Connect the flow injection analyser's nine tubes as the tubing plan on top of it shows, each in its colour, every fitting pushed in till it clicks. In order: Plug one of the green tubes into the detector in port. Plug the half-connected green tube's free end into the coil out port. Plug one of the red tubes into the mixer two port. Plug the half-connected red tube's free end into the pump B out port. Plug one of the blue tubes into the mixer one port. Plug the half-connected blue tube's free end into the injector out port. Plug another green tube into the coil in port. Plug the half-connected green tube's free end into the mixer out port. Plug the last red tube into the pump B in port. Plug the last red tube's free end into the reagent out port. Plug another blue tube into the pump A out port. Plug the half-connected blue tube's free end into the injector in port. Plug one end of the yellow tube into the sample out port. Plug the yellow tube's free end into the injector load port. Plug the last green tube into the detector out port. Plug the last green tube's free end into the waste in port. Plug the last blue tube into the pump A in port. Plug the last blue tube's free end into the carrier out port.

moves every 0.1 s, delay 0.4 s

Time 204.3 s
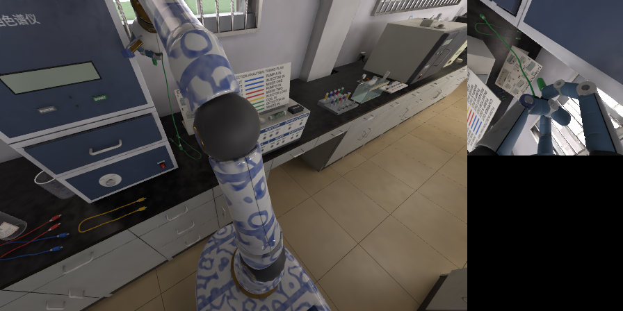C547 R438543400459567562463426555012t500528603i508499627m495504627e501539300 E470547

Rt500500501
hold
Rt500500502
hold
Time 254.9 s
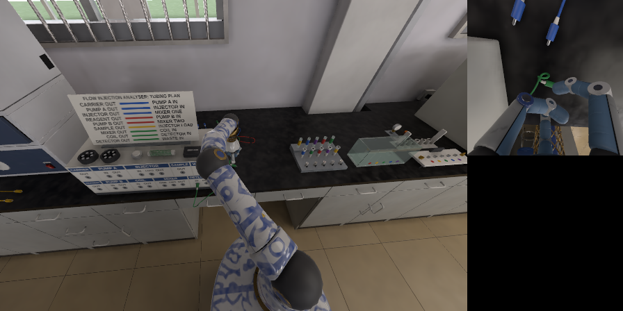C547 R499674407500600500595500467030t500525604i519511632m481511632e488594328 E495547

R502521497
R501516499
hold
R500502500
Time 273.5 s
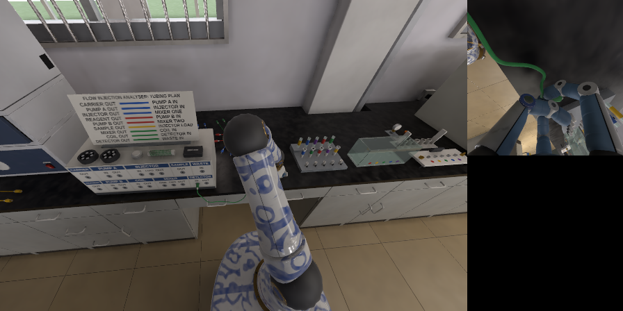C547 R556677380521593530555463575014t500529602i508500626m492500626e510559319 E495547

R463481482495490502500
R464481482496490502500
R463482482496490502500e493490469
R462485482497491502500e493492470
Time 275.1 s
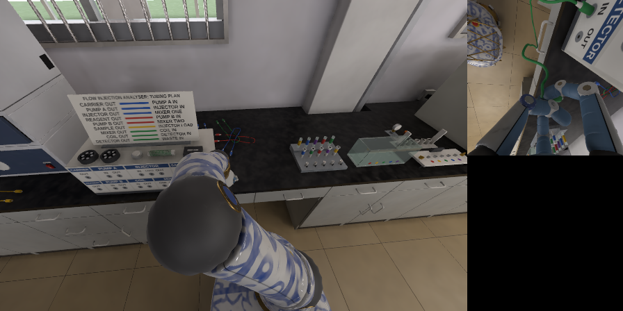C547 R493656351504596528513472595013t500528602i508500626m492500626e494546269 E495547

R457500492503496501500
R457500495503496501500e483517487
R456501497503497500500
R456502499503498500500
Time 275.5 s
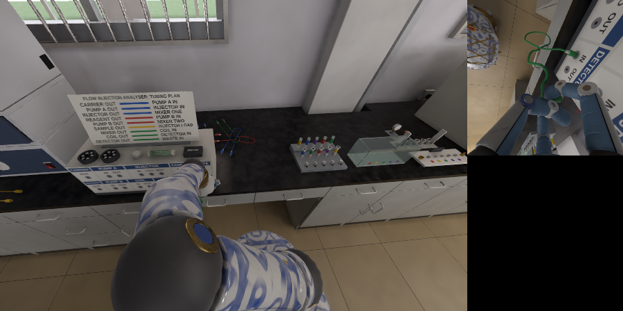C547 R472655344501594533503467594014t500529602i508500626m492500626e489550259 E495547

R456502502503498501500
R456502503504498501500
R455502502504498501500
R455502502504499501500
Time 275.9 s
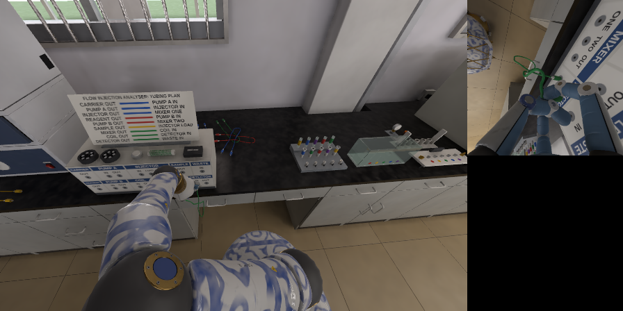C547 R453656341500593537499463593013t500528603i508500626m492500626e481557252 E495547

R456502503503499501500
R456502502503498501500e483526502
R455502503504498501500
R455502502504498501500
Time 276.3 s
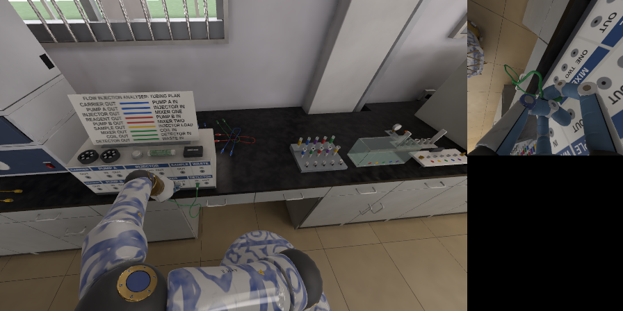C547 R437656342499591542497458591014t500529602i508500626m492500626e473567251 E495547

R458502503503498501500
R463502502503499501500
R471502502502499501500
R484500501
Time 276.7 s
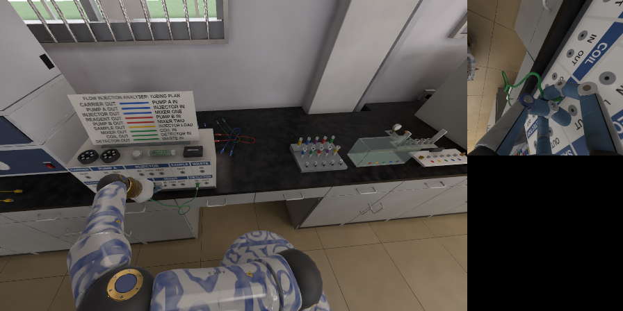C547 R415657343499588547495453588014t500529602i508500626m492500626e465579252 E495547

R495499501
hold
R501500500501500501500
hold
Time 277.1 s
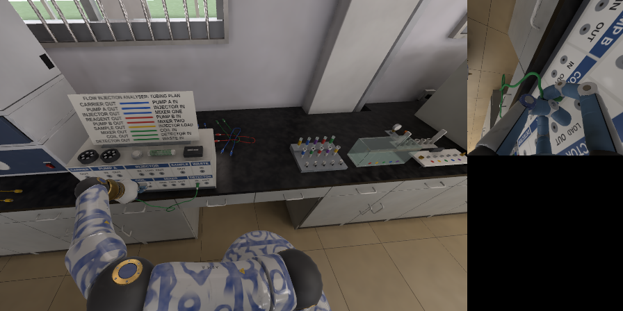C547 R401658344498587549494451587013t500528602i508500626m492500626e460589257 E495547

R500499500
hold
R500505502499500500500
R500514505
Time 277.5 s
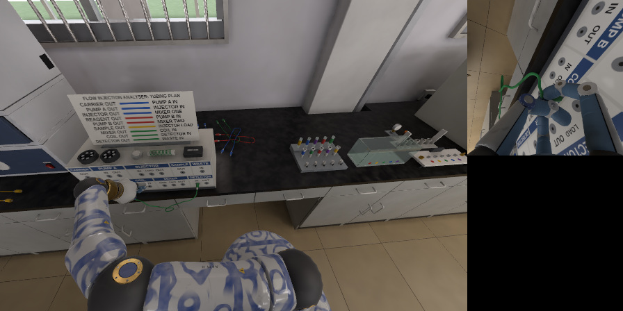C547 R400658344497587550495450586014t500529602i508500626m492500626e460589257 E495547

R500522507498500500500
R500526507498500500500
R500527507498500500500e495516508
R500526506
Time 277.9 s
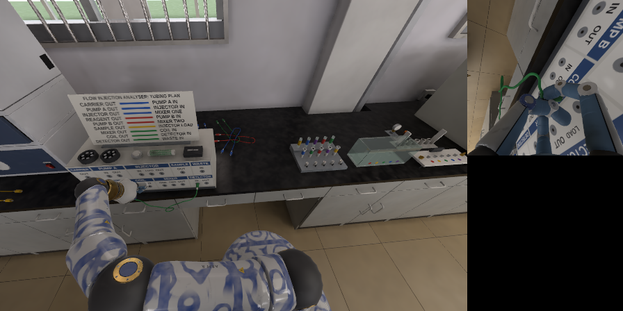C547 R400660344497587550494450587013t500528603i508500626m492500626e459590257 E495547

R500522504
R500516503
R500509502
hold
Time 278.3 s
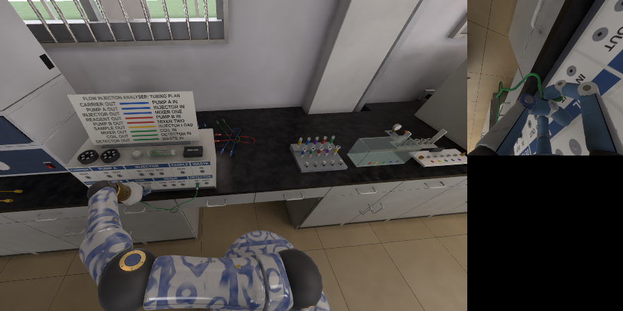C547 R400670347497588547494452588014t500529602i508500626m492500625e457595261 E495547

R500501500
hold
hold
hold
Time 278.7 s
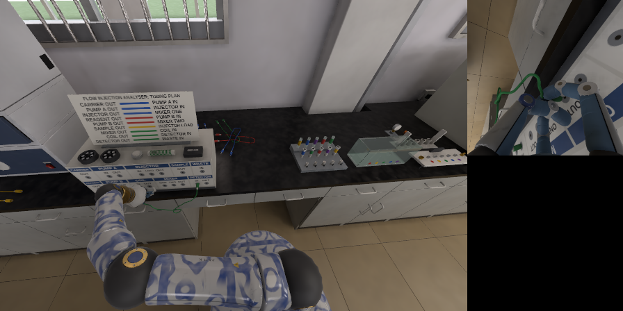C547 R400677348497588547494453588014t500529602i508500626m492500625e456600263 E495547

R500499501
R500500504
R501500506
R502501506
R502501506
R501501506
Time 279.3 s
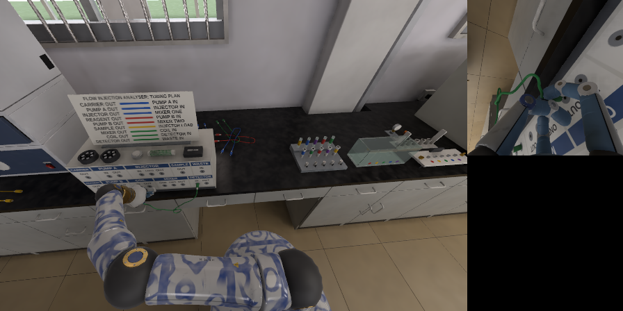C547 R400677349497588547494453588014t500529602i508500626m492500625e456600263 E495547

R501501505
R500500504
R500499504
R500499505
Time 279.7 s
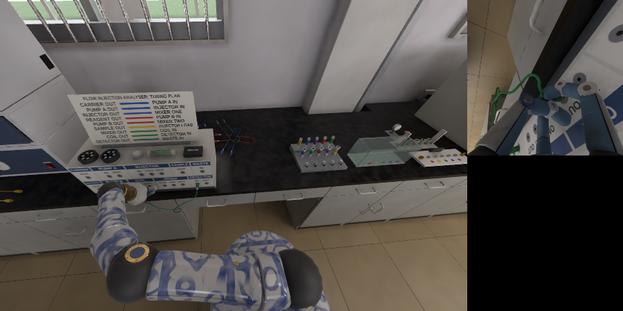C547 R400678351497588547494453588014t500529602i508500626m492500625e456600265 E495547

R500499505
R501499506
hold
hold
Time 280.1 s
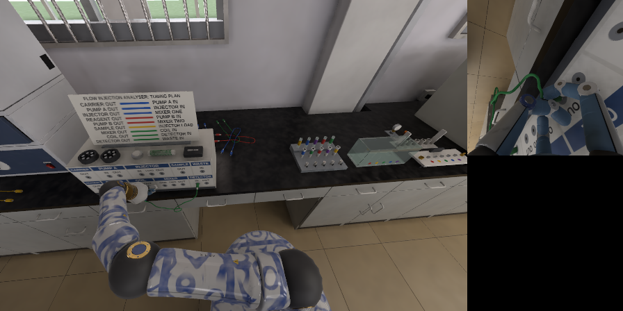C547 R400678352497588547494453588013t500528602i508500626m492500625e456600267 E495547

hold
R501500507
R501500510
R501500513
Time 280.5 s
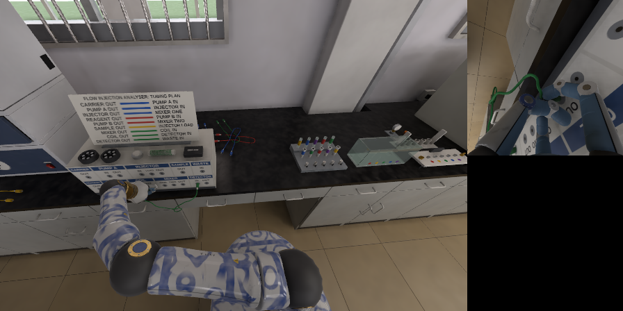C547 R400678353497588547494453588014t500529602i508499625m492498624e456601268 E495547

R501499514
R502499513
R502500512t500500498
Rt500500499
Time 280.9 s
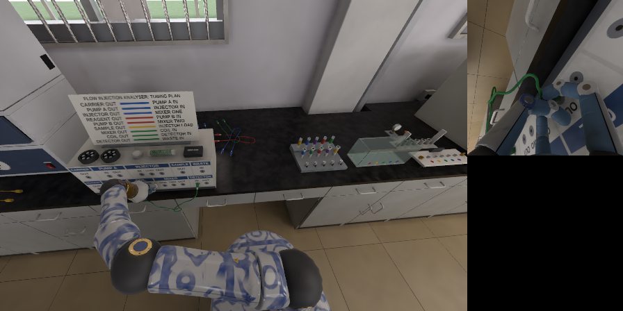C547 R400678354497588547494453588014t500528603i508498624m492498623e456601269 E495547

hold
R501500504t500500501
R500499498
R501499495
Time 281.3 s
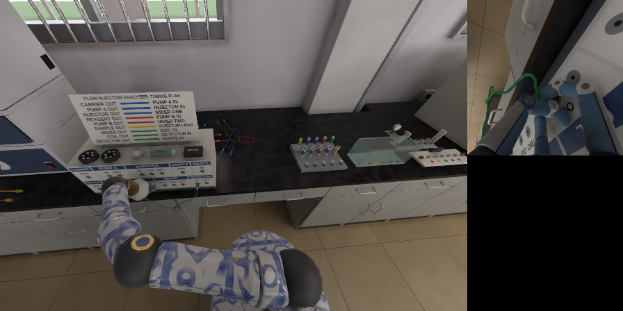C547 R400678357497588547494453588015t500529602i508495622m492495622e456601271 E495547

R501500495
R501500497
hold
R500499499
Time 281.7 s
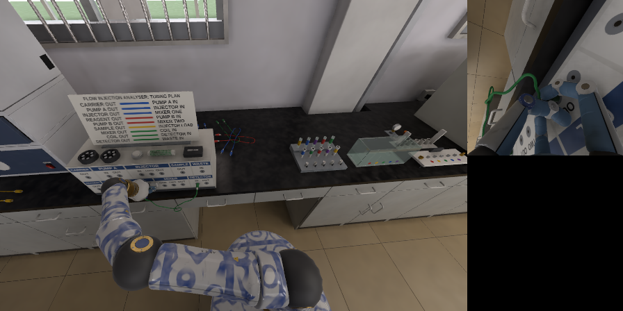C547 R400678356497588548494452588015t500529602i508496623m492496622e456601270 E495547

hold
hold
Ri505503508m495503508
Ri514509510m486509510
Ri514511510m487512510
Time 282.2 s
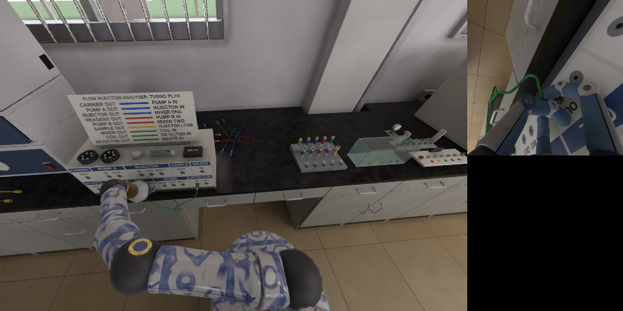C547 R400678354497588547494453588014t500529602i508501626m492500625e456600268 E495547

Ri513511508m486514508
Ri499501505m500502505
Ri492496502m508495502
Rt500500499i492495502m508495502
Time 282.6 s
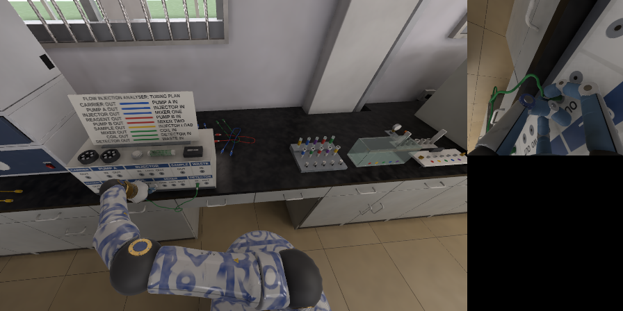C547 R400678353497588547494453588020t500529602i512504632m488503631e456600268 E495547

Ri494497502m507496502
Ri498499503m503498503
Ri500501504m501500504
Ri502502504m498501504
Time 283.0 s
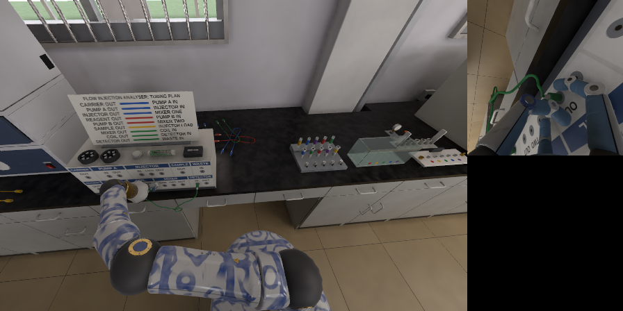C547 R400678354497588547494453588032t500528602i519510640m481511639e456600268 E495547

Rt500500501m497502504
R500499500m498501502
R500493499
R501486497
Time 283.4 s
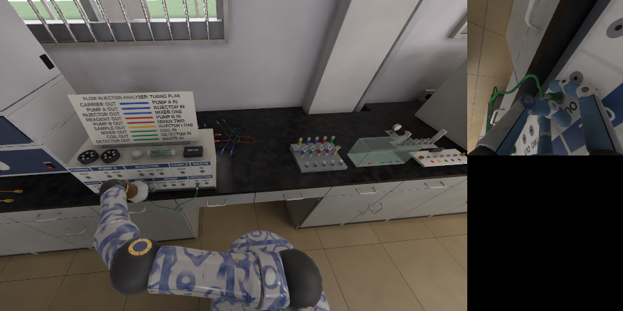C547 R400678354497588547494453588025t500529601i515508644m486508644e456600268 E495547

R501482494
R501480492
R500479490e503490490
R500480490e503491490
R501487494e502494494
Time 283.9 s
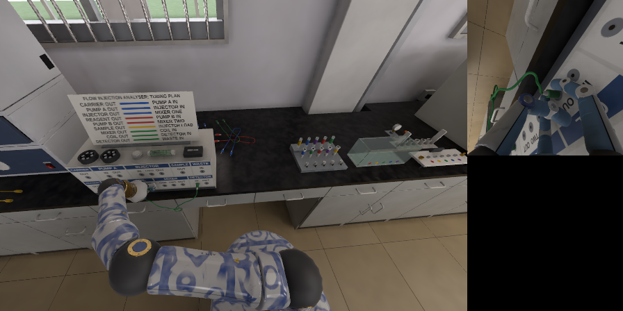C547 R400676353497588547494453588029t500529602i516510646m483510647e456599267 E495547

Re501497498
R500500500
hold
R501498500t500489512i496498490m504498490
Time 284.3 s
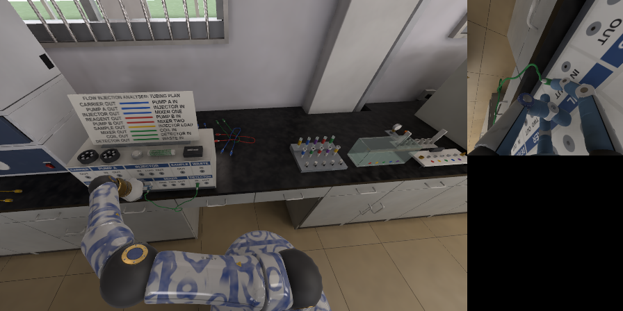C547 R400666349497588547494453588029t500529602i516510646m483510647e458593263 E495547

R506489499500498500500t500462528i499499486m501499486
R512479498500495500500t500461526
R519469496500493500500t500471515
R524461495500492500500t500484507i502501499
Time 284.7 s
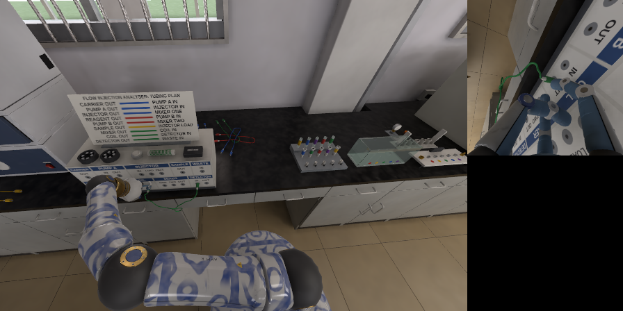C547 R400665349497588547494453588029t500529602i516510646m483510647e458593263 E495547

R527456495500491500500e523458486
R529453495500490499500e527458488
R530451495500490499500t500499499e532457491
R531452496500489499500e535459494
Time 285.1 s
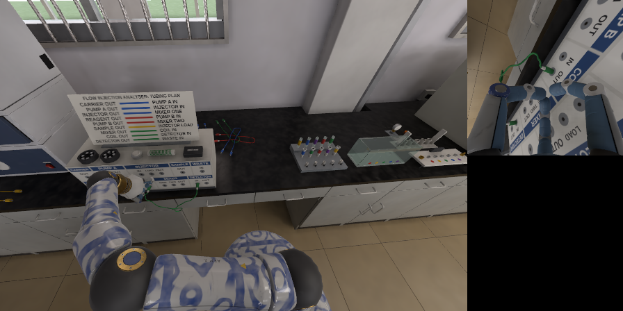C547 R405657348494588547489453587013t500490630i515508632m485508633e462584259 E495547

R533458500500487499500
R535465505500486499500
R539475513500483500500
R543484519500480500500
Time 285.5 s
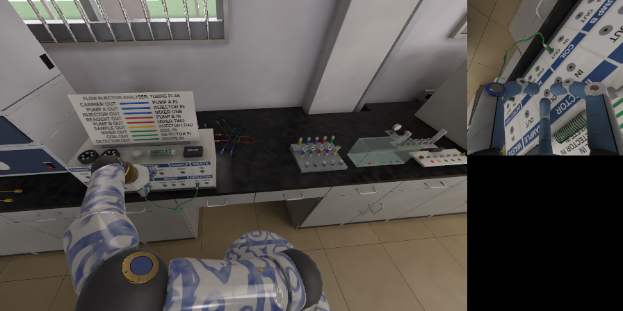C547 R417638346486588546477452585020t500482634i515509632m484509633e474565254 E495547

R547492525500478500500
R549497528500476500500
R549499529500475500500e537487535
R549499529500475500500e524494529
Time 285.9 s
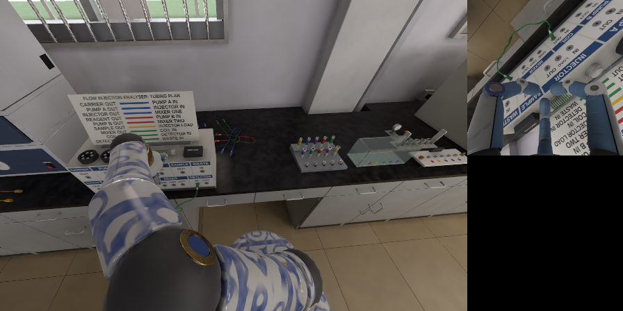C547 R431623348477588542459452577020t500482633i515509633m484509633e492548257 E495547

R548500529500475501500
R549500530500475501500
R549500531500475501500
R549500531500475500500
